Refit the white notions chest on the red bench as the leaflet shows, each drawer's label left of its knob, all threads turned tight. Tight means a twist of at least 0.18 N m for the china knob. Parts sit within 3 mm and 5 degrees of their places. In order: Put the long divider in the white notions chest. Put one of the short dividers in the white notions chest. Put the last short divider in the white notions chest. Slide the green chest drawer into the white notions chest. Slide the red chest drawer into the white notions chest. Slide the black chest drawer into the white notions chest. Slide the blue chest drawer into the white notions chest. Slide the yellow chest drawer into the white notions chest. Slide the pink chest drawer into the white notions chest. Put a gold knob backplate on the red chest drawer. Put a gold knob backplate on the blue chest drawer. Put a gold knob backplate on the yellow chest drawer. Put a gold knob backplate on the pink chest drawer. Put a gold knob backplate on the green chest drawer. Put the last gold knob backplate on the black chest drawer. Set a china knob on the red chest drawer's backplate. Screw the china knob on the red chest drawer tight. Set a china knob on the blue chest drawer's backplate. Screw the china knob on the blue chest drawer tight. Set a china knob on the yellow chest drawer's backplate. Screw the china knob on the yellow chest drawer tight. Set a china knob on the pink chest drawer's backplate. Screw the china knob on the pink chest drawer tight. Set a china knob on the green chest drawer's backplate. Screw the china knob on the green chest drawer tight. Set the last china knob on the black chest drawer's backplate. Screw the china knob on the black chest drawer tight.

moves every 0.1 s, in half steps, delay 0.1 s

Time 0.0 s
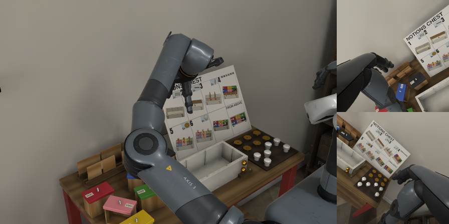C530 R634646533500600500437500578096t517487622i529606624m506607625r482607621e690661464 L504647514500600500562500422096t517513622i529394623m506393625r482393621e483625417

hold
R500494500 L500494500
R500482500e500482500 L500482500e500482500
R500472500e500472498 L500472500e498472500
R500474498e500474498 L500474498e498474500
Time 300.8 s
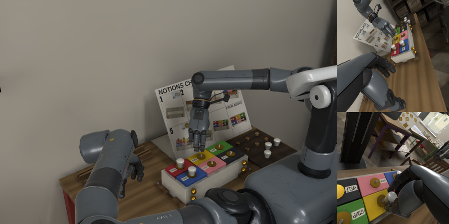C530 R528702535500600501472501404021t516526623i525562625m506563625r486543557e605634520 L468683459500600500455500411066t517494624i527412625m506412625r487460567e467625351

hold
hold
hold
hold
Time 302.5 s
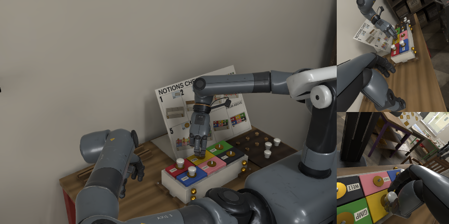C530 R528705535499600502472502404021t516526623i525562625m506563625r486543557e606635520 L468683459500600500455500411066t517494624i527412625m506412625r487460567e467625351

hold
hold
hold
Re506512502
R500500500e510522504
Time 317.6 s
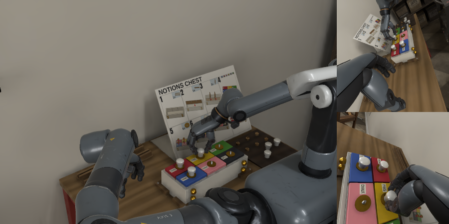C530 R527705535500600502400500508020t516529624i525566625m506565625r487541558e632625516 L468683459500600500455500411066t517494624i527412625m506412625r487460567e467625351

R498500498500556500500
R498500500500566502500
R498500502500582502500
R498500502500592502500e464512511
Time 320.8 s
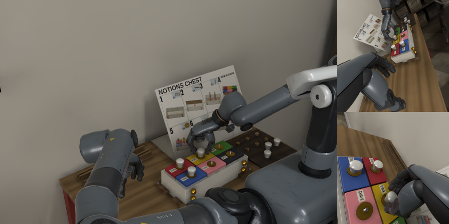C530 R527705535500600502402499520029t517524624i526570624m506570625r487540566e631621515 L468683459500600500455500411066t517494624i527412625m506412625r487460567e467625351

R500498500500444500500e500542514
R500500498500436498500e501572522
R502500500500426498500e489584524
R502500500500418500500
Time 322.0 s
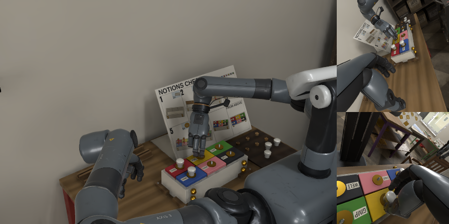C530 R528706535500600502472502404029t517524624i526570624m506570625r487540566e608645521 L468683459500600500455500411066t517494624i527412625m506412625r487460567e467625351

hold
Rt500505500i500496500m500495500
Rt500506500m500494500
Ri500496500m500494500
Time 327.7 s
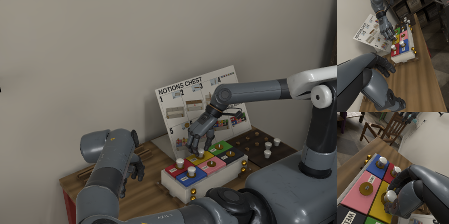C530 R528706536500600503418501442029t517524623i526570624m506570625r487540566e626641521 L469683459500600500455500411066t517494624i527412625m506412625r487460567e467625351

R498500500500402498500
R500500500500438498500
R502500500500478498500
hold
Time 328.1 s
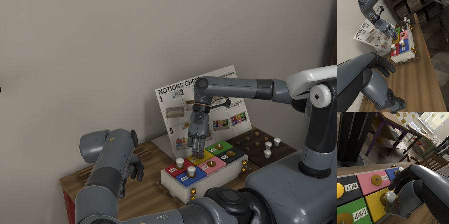C530 R527706535500600501470501405029t516524623i526570624m506570625r487540566e608646521 L468683459500600500455500411066t517494624i527412625m506412625r487460567e467625351

hold
hold
hold
Rt500505500i500496500m500494500
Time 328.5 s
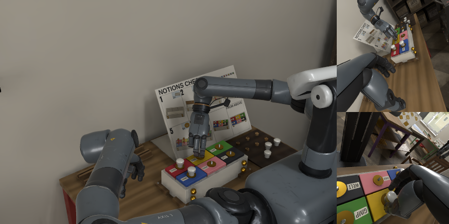C530 R528706535500600502472502404029t516524623i526570624m506570625r487540566e608646521 L468683459500600500455500411066t517494624i527412625m506412625r487460567e467625351

hold
Ri500496500m500494499
Rt500499500i500496500m500499499
Rt500501500i500501500m500498499
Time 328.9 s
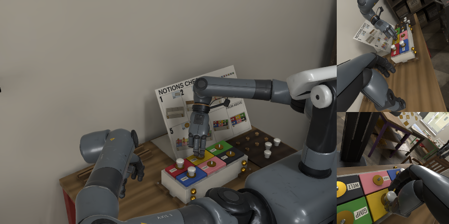C530 R528706535500600502472502404023t516526624i525566625m506565625r487540566e608646521 L468683459500600500455500411066t517494624i527412625m506412625r487460567e467625351

Rt501505499i500499500m500497499r500500499
Rt501508498i500498499m500496499r500500497
Rt501506498
R500500500500514500500r500500497
R500500498502540500500r500500497
R500500500502566500500r500500497e564482502
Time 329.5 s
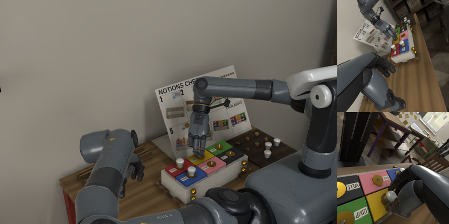C530 R527706535500600502468502405021t517528623i525566624m506565625r487540563e609646521 L468683459500600500455500411066t517494624i527412625m506412625r487460567e467625351

R502500500500584500500t500506499
R502500500500594502500r500501498
R500500500500598502500t501507499m500496499e576456486
R500500500500590502500i500497500r500501498
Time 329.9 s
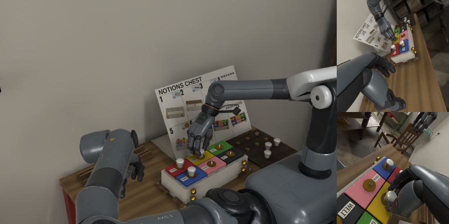C530 R528706535501600503420502440021t516528623i525566624m506564625r487541560e625642521 L468683459500600500455500411066t517494624i527412625m506412625r487460567e467625351

R500502500500576502500t501508499r500501498e532450485
R500502500500568500500r500501498
R500502500500566500500i500497499r500501498
R500502498500566500500
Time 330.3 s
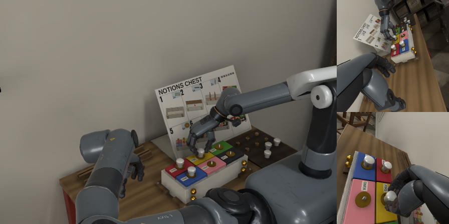C530 R527705535501600502400501496021t516528624i525565625m506564625r487542558e633631517 L468683459500600500455500411066t517494624i527412625m506412625r487460567e467625351

R498502498500564502500
R498502500502572502500
R498502502500586500500e482518509
R498502502500596500500
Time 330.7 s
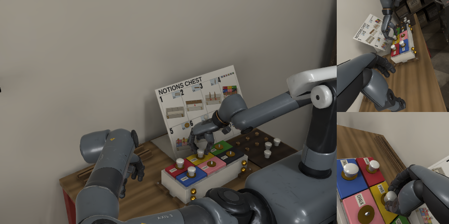C530 R527705535500600502411499545021t516528624i525565624m506564625r486543557e635632517 L469683459500600500455500411066t517494624i527412625m506412625r487460567e467625351

R498502502502598500500e444512514
R498502502502598500500
R498502504500598500500e414504507
R498500504500598500500
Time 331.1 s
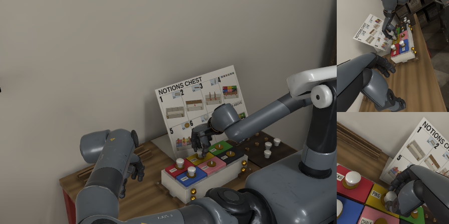C530 R527705535500600502463498593021t516528624i525565624m506564625r486543557e624634520 L468683459500600500455500411066t517494624i527412625m506412625r487460567e467625351

R500502502500596498500
R500502502500596498500
R500502500500598498500t503508498e416514489
R500502500500574496500e436502488
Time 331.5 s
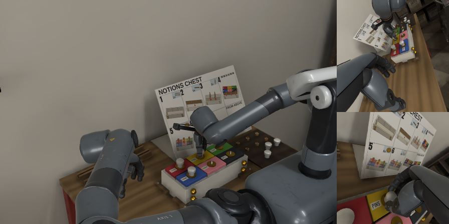C530 R527705535499600502534499594021t515528624i525565624m506564625r486543557e606637520 L468683459500600500455500411066t517494624i527412625m506412625r487460567e467625351

R500502498500532496500
hold
hold
R500500500t502506499i500498500
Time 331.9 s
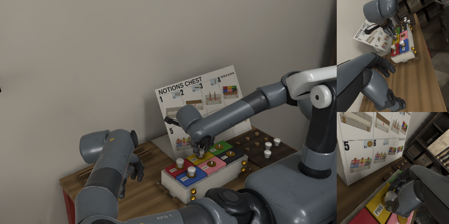C530 R527705535500600503562498578020t517528623i525566624m506565625r486543557e598637519 L468683459500600500455500411066t517494624i527412625m506412625r487460567e467625351

R500500500498494500500t501503500i500499500m500498500
R500500500500484500500t499500500i500500499m500501500
R500500500500460500500t500499500i500501500
R500500500500436500500t500498500i500501500m500502500e546480505
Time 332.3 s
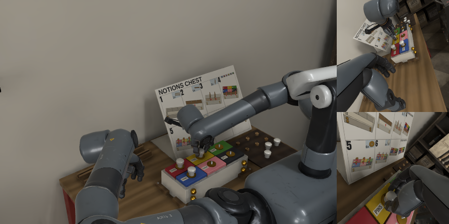C530 R527705535500600502558498582022t517528624i525566624m506565625r486543557e599637519 L468683459500600500455500411066t517494624i527412625m506412625r487460567e467625351

R500502500500416500500t500498500i500502500m500502500
R500500500500402500500t500498500i500502500m500503500
R502500500500396500500e594488501
R502500500500394500500m500503500r500499502
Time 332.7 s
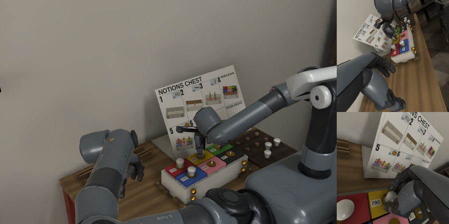C530 R526705535500600502501498600027t517525624i525568624m506568625r486543557e613634520 L468683459500600500455500411066t517494624i527412625m506412625r487460567e467625351

R502498498498394500500m500501500r500499505
R502500498498396500500r500498506e574490486
R502498502500406502500m500500499r500498506
R502498502500414500500r500499505e524472487
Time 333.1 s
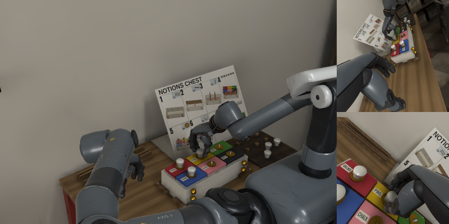C530 R527706535501600502429499570029t517524624i526569624m506570625r487541561e631632518 L468683459500600500455500411066t517494624i527412625m506412625r487460567e467625351

R502500502498424500500
R500498504498432500500r500500502
R500500504500438500500
R498498502500440500500e490518508
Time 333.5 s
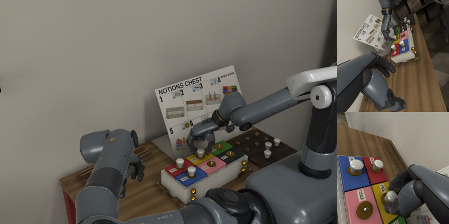C530 R527705535500600502402500519029t517524624i526569624m506570624r487540566e633626516 L468683459500600500455500411066t517494624i527412625m506412625r487460567e467625351

R500500500500434500500e494554516
R502500500500424500500e487578520
R502500500500418500500
R502500500500408498500
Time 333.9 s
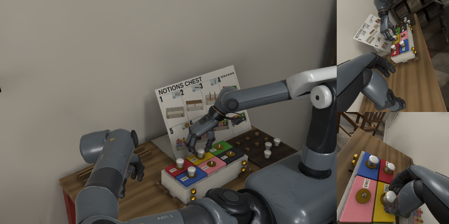C530 R527705536500600503405501469029t517524624i526569624m506570624r487540566e631636519 L468683459500600500455500411066t517494624i527412625m506412625r487460567e467625351

R500500500500398498500
R498500500500394498500
R500500500500406498500
R500502498500446498500
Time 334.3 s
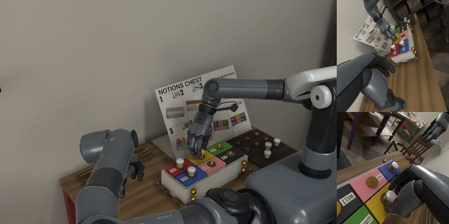C530 R527706536499600503450502413029t517524624i526569624m506570624r487540566e615646522 L468683459500600500455500411066t517494624i527412625m506412625r487460567e467625351

hold
R504500500
R504500502500500498500
hold
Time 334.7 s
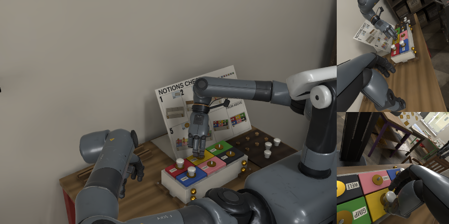C530 R527706535500600502472502404029t517524624i526569624m506570624r487540566e608648521 L468683459500600500455500411066t517494624i527412625m506412625r487460567e467625351

R498500500
Rt500505500i500497500m500497500
Rt500506500i500496500m500496500
Ri500496500m500496500
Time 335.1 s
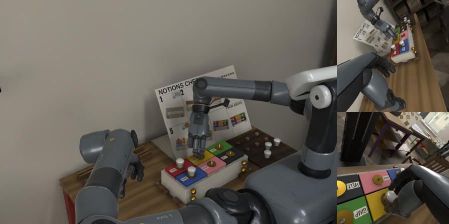C530 R527706535500600502472502404027t517525624i525569624m506569624r487540566e608648521 L468683459500600500455500411066t517494624i527412625m506412625r487460567e467625351

Rt500500499i500501500m500495500
Ri500501500m500495500
Rt500505499i500497500m500500499
Rt501510498i500496499m500500499r500501498
Rt501508499r500500497
R500500500500508500500t501506499
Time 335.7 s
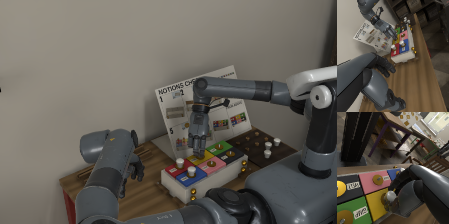C530 R527706535500600502472502404022t517528623i525567625m506566624r487540566e608648521 L468683459500600500455500411066t517494624i527412625m506412625r487460567e467625351

R500500498500534500500m500498499r500500497e532486503
R502500498502560500500t501506499r500500497
R502498498502580500500
R502500498500592502500t501507499r500501498
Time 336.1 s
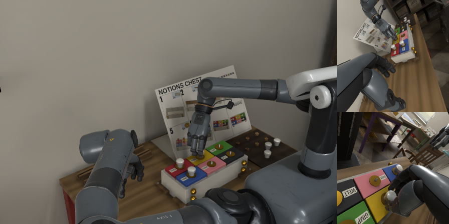C530 R527706535501600503450503414022t516528624i525567624m506566624r487540562e615645522 L468683459500600500455500411066t517494624i527412625m506412625r487460567e467625351

R500500500500596502500t501508498i500496499m500497499r500501498e578462488
R500500500500592502500i500495499r500501498
R498500500500582502500r500501498e540452485
R498500498500572502500t502508498r500501498
